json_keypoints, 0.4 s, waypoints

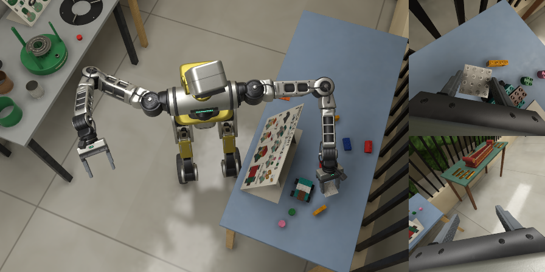R 334 -436 412, 79 22 -57, 26 -97 0, 82. L 428 537 99, 49 11 -87, 21 -98 0, 63. Base. Camera 928 -21 1914, -42 1 -91, 11 99 -4
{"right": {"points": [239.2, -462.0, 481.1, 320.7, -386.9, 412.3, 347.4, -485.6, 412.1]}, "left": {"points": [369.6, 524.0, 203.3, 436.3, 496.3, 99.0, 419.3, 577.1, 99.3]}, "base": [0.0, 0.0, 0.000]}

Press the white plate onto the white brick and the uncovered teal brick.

{"left": {"points": [329.1, 491.8, 219.4, 376.3, 441.3, 114.8, 395.7, 511.4, 115.0]}}
